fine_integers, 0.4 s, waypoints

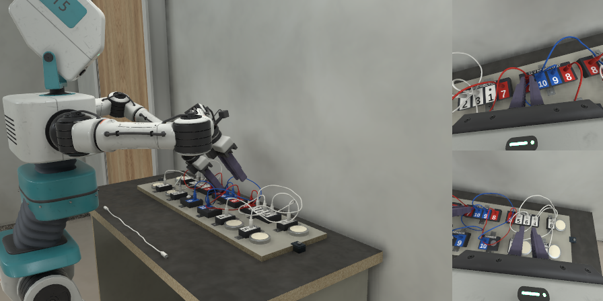R 552 -234 182, 58 -1 -81, 0 -100 2, 18. L 643 33 61, 60 -8 -80, -13 -99 0, 11. Base. Camera -235 -1322 554, 55 81 -21, 82 -56 -3
55184,-23407,18160,29771,39,9526,1847,64340,3301,6125,29343,-1885,9818,1055,0,0,0

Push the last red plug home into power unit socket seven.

55424,-23454,17988,29789,39,9471,1847,64381,3310,5803,29535,-1962,9254,0,5,-2,0
